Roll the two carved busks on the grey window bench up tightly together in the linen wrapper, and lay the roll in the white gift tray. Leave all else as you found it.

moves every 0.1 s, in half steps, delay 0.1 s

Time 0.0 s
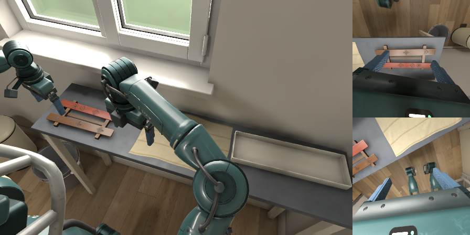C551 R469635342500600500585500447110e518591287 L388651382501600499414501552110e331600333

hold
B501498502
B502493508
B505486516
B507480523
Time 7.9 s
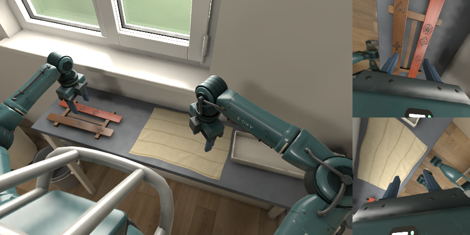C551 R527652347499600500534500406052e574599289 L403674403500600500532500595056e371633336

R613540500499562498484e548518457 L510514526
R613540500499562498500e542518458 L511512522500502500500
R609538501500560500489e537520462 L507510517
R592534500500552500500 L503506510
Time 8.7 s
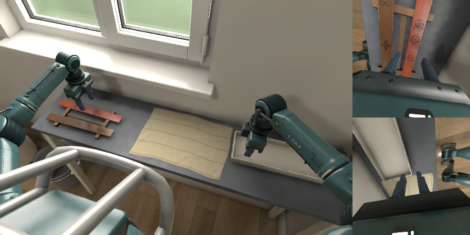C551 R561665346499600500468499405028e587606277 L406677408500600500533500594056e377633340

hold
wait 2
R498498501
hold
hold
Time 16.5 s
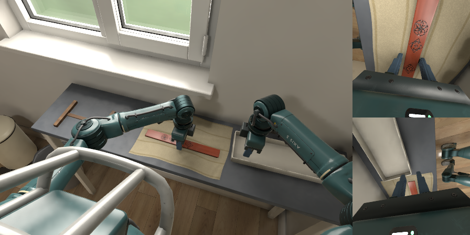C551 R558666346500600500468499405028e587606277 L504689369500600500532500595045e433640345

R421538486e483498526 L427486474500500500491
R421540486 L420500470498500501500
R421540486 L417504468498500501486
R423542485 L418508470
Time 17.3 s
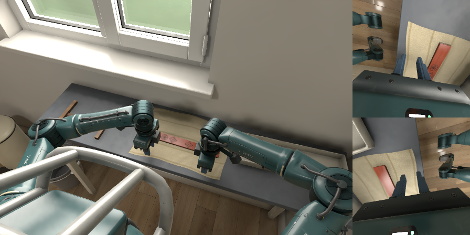C551 R526685340500600500468500405028e578609291 L474686358500600501532499595029e400643346

hold
hold
hold
hold
hold
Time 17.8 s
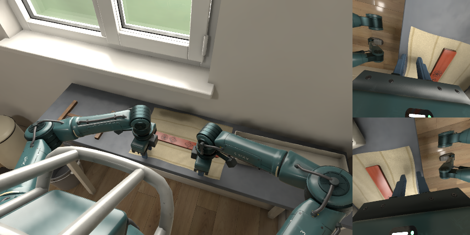C551 R524688340500600500468500405028e577611292 L472689357500600500532500595029e398644346

R502500499
hold
R502500499
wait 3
R501502502 L500504500
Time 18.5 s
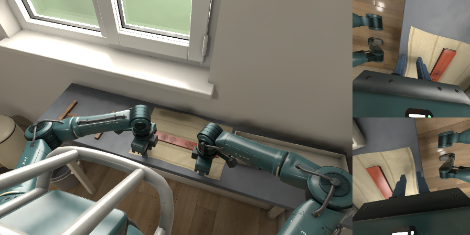C551 R525688340500600500468500405028e577611292 L472689357500600500532500595029e399644346

R501506504 L500508500
R501510504 L499510498
R501510504 L499510498
R501510504 L498508499
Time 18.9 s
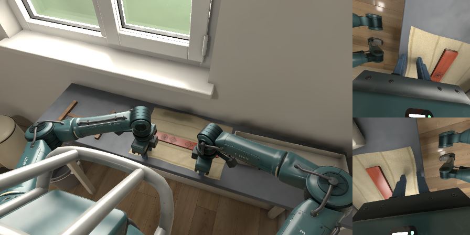C551 R525690341500600500468500405028e577612292 L472691357500600500532500595029e398645346

R501508502 L498508499
R500506500 L500508500
R500506500
L500508500
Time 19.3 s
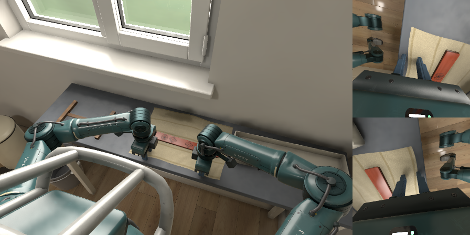C551 R525691341500600500468500405028e577613293 L472692357500600501532499595029e398645345

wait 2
R498506501500500500490 L501506498498500501471
R498506501500500500490
R498504501500500500490 L502506499
R498504501500500500491 L502506499
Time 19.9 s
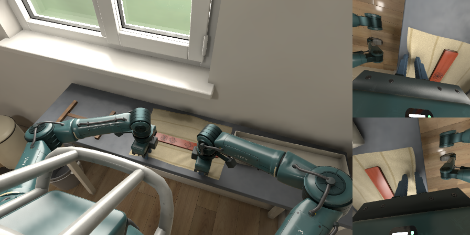C551 R525691341500600500468500405018e577613293 L472692357500600501532499595015e398645345

R500504500500500500493
L499504498
R500504500500500500495
hold
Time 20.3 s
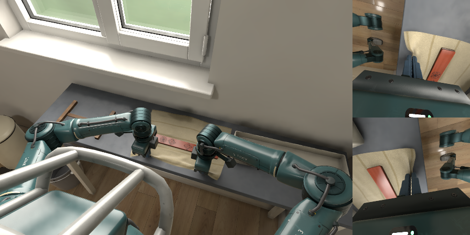C551 R525691341500600500468500405002e576613293 L473691357500600500532500595002e398645345

hold
hold
R493500475 L491500478
R486496452 L482496455
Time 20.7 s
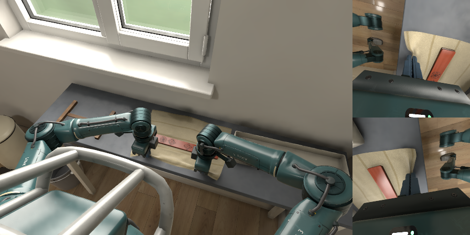C551 R524691341500600500468500405002e576613293 L472691356500600500532500595002e398645345

R485494444 L479494444
R484494446 L480496447
R487496456 L484498459
R492494473 L488494472
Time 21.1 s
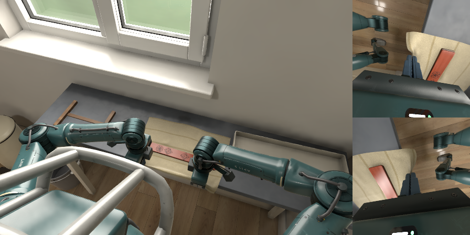C551 R520690328500600500468500405002e580611289 L468690344500600500532500595002e393647344

R502478499 L500476500
R510460526 L508460527
R518462545 L516460545
R518474555e486488510 L518472555e520466511
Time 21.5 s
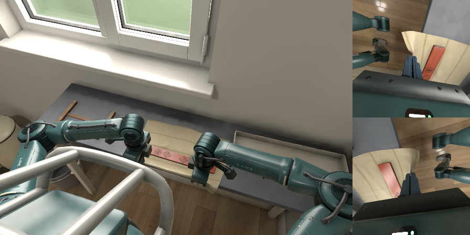C551 R522683332500600500468500405002e579609288 L469683348500600500532500595002e395643345

R520486561 L520486561e520462511
R521498563 L521498563e521474508
R520514559 L520514561
R518524553 L518524555
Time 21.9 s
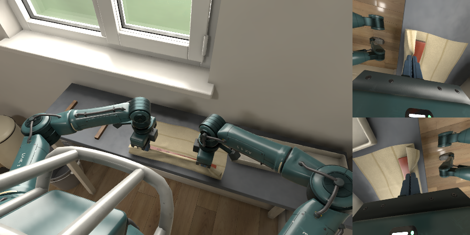C551 R526683346500600499468499405002e576610292 L474683362500600499532501595002e400638347

R513528538 L511530538
R508528519502500499518 L506530521502500499518
R502518508 L502518508
hold
